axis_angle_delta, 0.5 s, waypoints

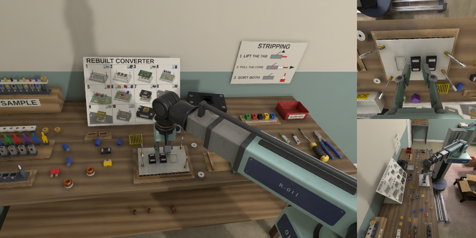R 444 -448 68, 0 0 -100, 100 1 0, 29. Base. Camera 543 154 753, -18 -74 -64, -98 16 9

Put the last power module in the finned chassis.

position: 9.7 -3.4 6.5; rotation: 0.05 0.06 1.00 1.7; gripper: 4.4
base: 0.0 0.0 0.0
